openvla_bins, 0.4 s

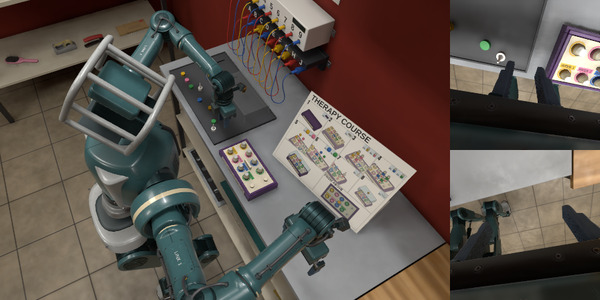R 194 264 896, 0 56 83, 45 74 -50, 110. L -4 -111 1321, 0 56 83, 46 73 -50, 33. Base. Camera 1937, 0 -56 -83

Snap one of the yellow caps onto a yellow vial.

128 128 128 128 128 128 255 100 75 175 128 128 128 77 128 128 128
